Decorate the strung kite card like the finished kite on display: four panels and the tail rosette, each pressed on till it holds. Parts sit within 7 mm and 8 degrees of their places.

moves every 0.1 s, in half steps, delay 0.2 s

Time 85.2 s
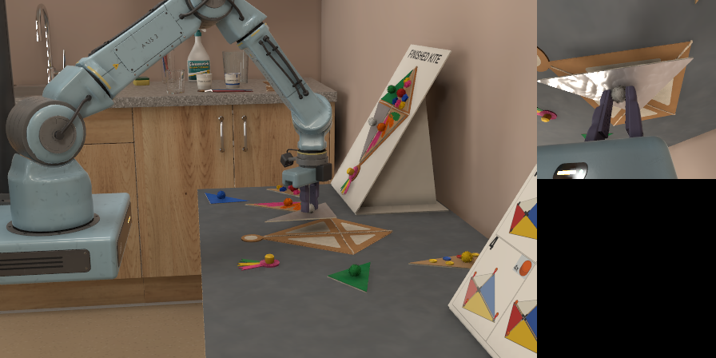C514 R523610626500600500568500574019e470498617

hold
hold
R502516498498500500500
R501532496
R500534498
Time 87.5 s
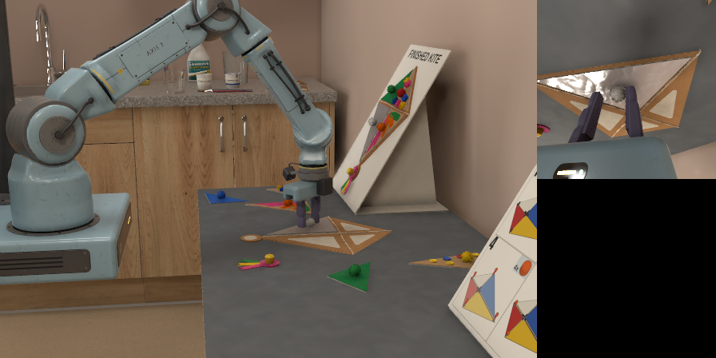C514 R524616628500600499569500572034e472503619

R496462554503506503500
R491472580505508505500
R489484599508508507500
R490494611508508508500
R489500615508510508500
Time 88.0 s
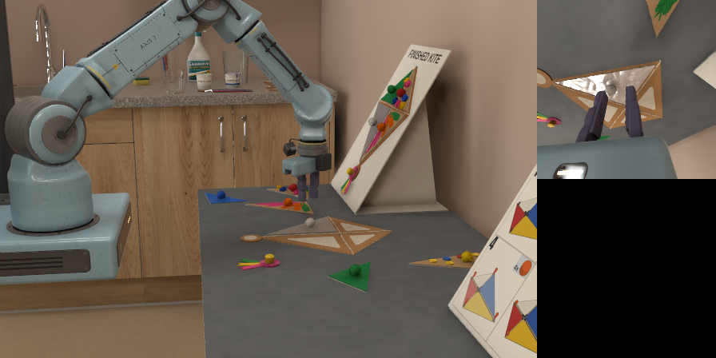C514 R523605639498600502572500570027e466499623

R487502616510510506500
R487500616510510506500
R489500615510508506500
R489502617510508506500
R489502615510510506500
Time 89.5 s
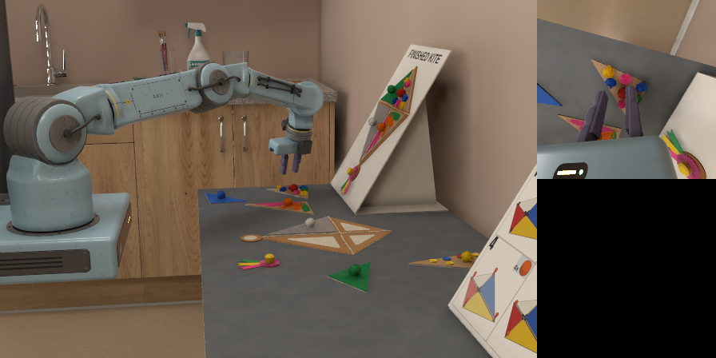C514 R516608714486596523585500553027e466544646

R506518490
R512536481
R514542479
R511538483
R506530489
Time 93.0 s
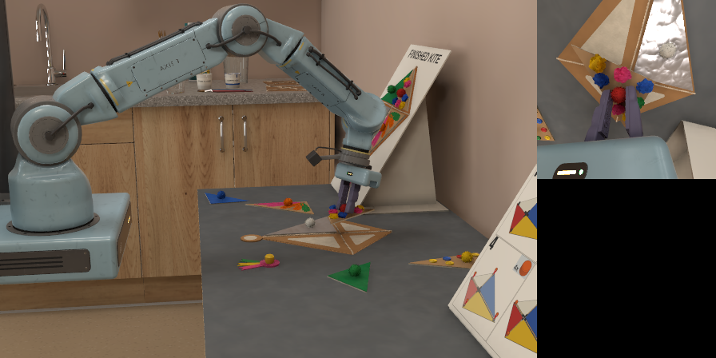C514 R539608615477596484444500583019e487513602

R510506490
hold
hold
hold
R502514500
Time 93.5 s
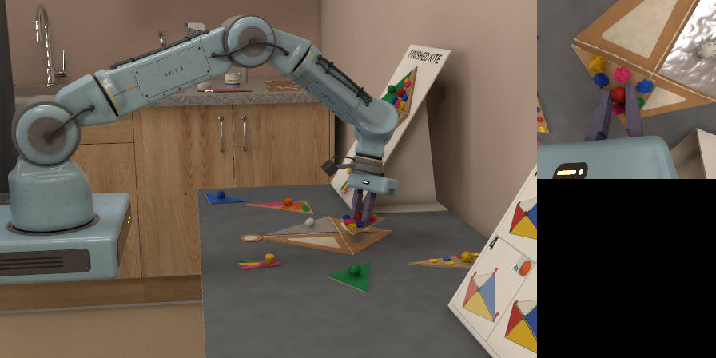C514 R545610609479596482434500576019e490517599

R503526497500498500500
R503530497
R502524498
R502518500
R500512500
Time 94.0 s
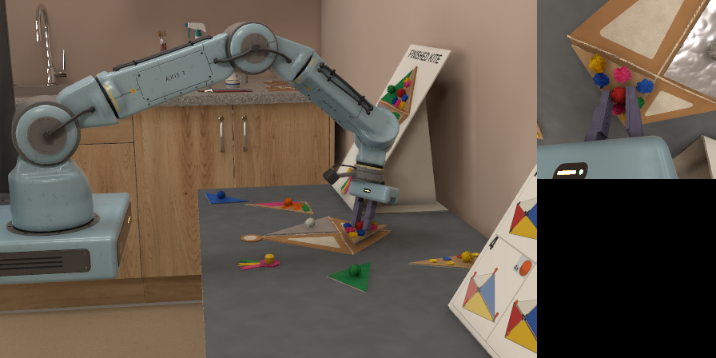C514 R546615609479596482434500575019e491520599

R500510500
R500510500
hold
R500504500
hold
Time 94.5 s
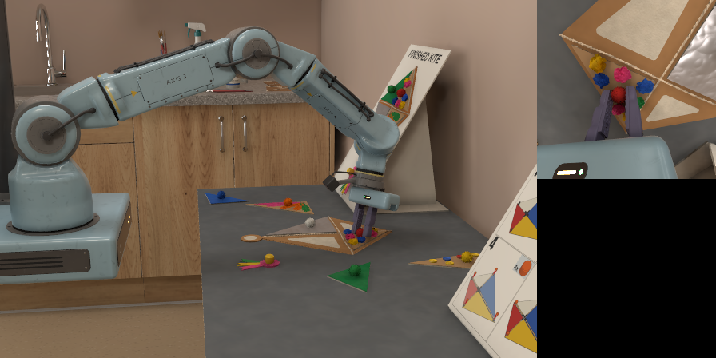C514 R546618609479596482434500575019e492523599

hold
R500508500
R500514500
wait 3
R500508500
R500502500500500500510
R500500500500500500508
hold
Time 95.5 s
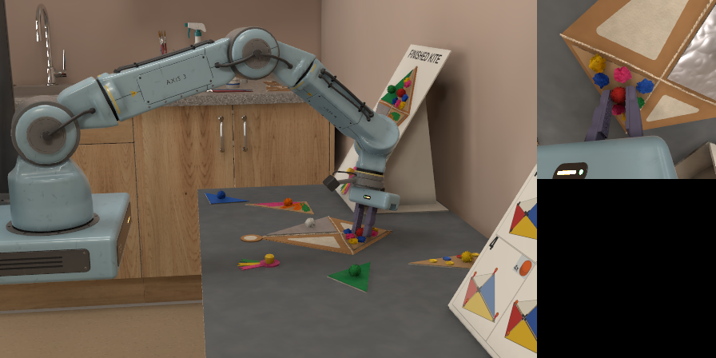C514 R546618609479596482434500575019e492523599

hold
R500496500
R497480503
R495462503500502500507
R495454495502506500500
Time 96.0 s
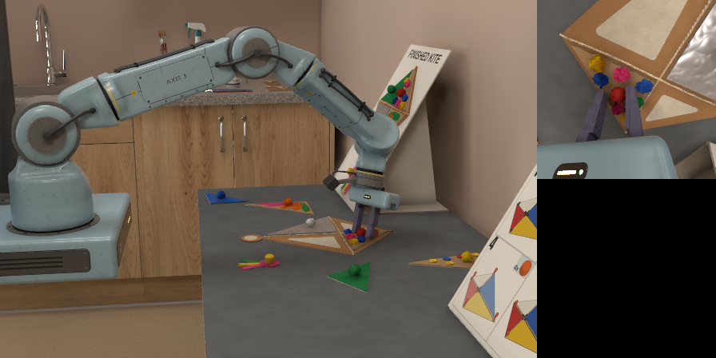C514 R546618609479596482434500575027e492522599

R493458479502510498500
R490464455503520495500
R484474436507528492500
R481486414508536488500
R479492406507542486500
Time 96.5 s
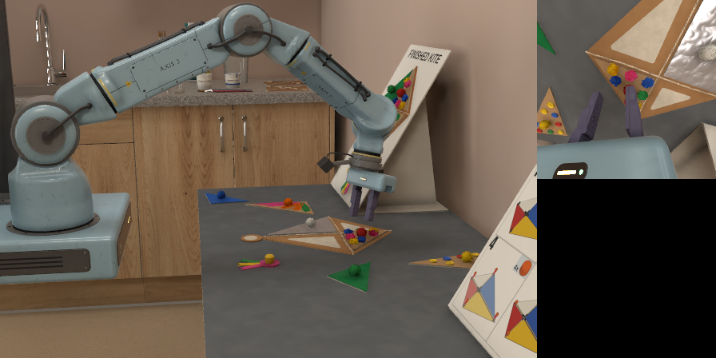C514 R543607602480597486443500582034e489512595

R480496402507544486500
R480500400505544487500
R478504402503542485500
R479506406501540485500
R485510421501534487500
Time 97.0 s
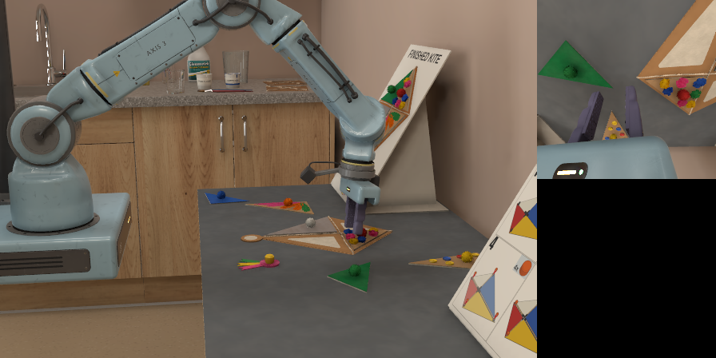C514 R538605576490600498480500598034e485499579

R488514437500528490500
R491514459499518494500
R495510477499510496500
R497506488
R500502498500502500500
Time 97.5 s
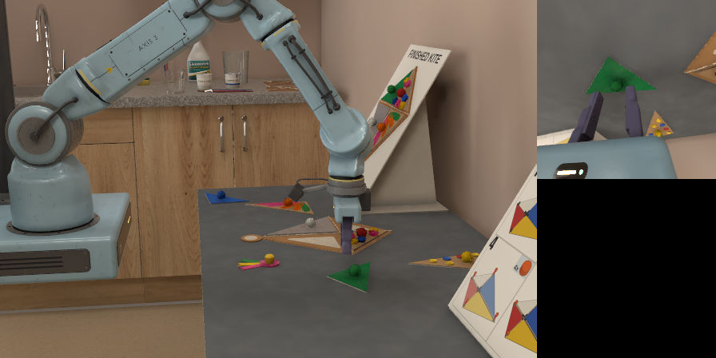C514 R534608559500600500506500600034e483495568

hold
hold
hold
R510518498
R518534496
R520542498
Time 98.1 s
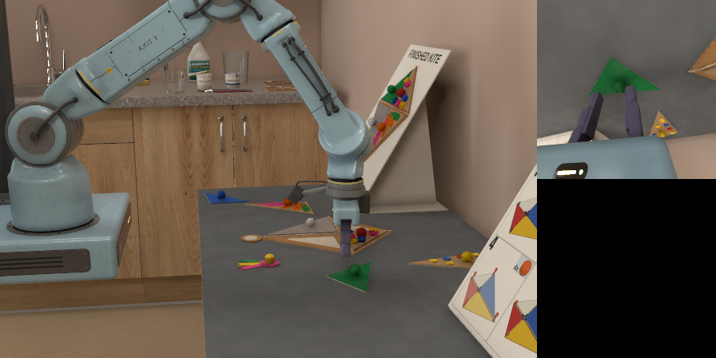C514 R534609558500600500507500600034e483495568

R516536498
R510528498
R504520499500500500466
R501510496
R501502494
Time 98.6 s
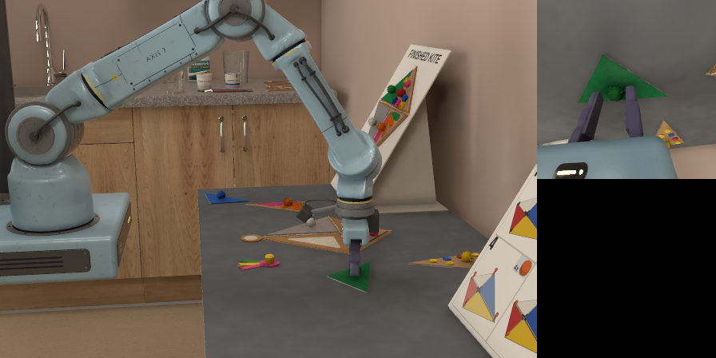C514 R538618558500600500507500600034e488503567

R501498494
hold
R500500500
hold
R500498500
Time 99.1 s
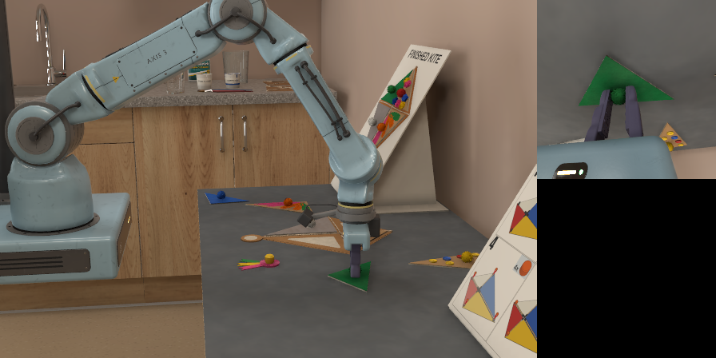C514 R538619557500600500507500600019e489504566

R500482500
R500466502502498498500
R501460512502494500500
R502462526500488500500
R504470554498478500500
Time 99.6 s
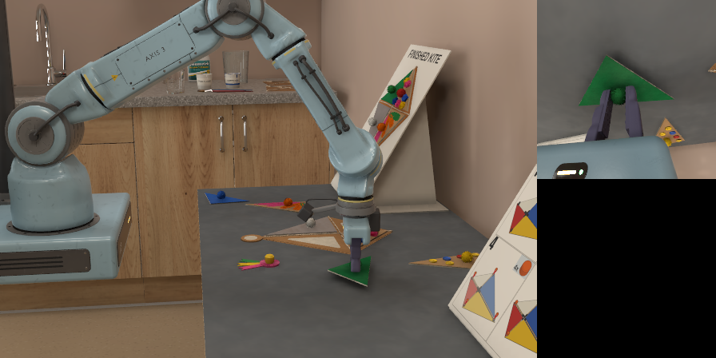C514 R538616557501600500507500600019e487502566

R505478579500470500500
R507490597500462500500
R508494609500456500500
R507498615500454500500
R509500617500454500500
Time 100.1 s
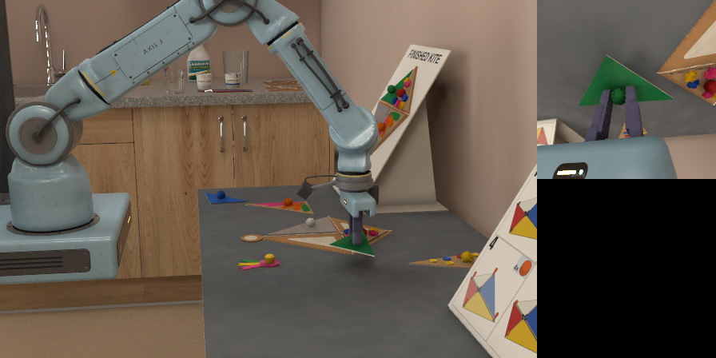C514 R539608574500600500483500599019e484497574

R509500615500456500500
R509500613500456500500
R507502613500454500500
R508508609500456500500
R508512590500464500500
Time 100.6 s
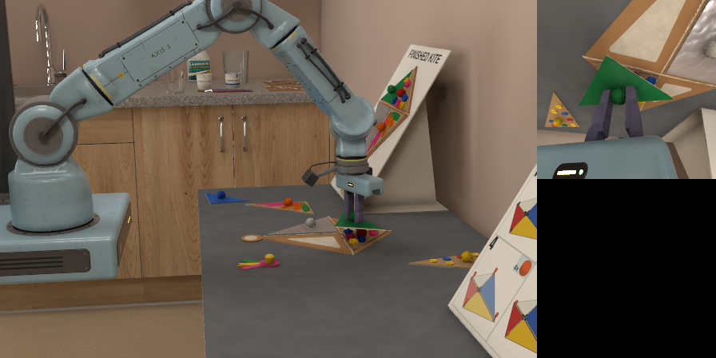C514 R542608605500600500443500582019e485501589

R505516569500472500500
R502514547500480500500
R501512531502488500500
R501508512
hold
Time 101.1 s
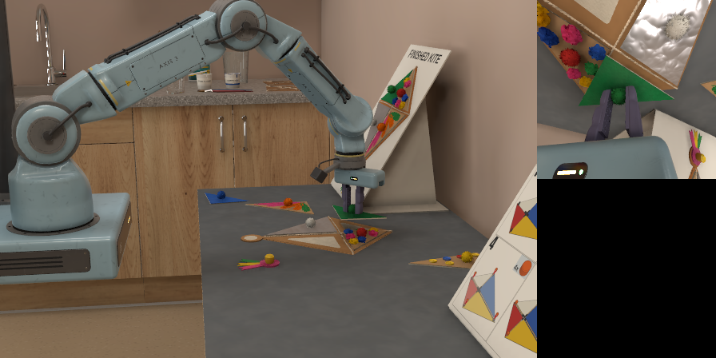C514 R543611627500600500420500560019e486509600

hold
R502514502498500500500
R505528503
R503530503
R500524502500500498500
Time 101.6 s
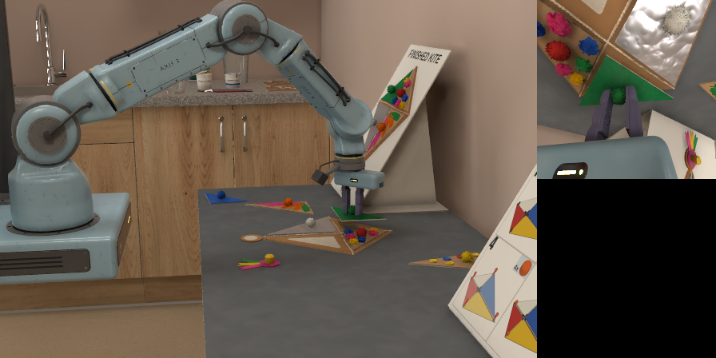C514 R543613629500600500419500559019e487511601

R500518500
R500514500
R500512500
R500514500
R500516500
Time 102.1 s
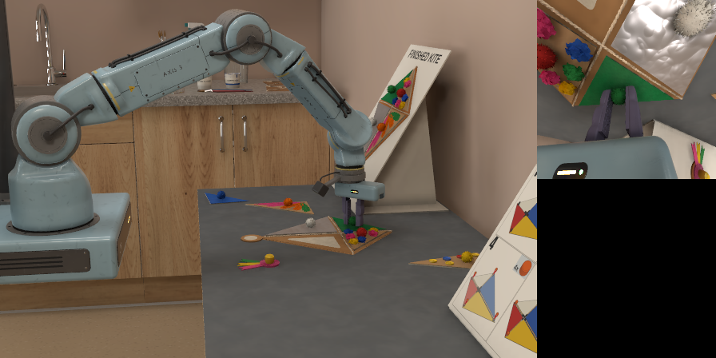C514 R544619630500600500419500559019e488515602

hold
hold
R500508500
R500502500500500502515
hold
R500500500
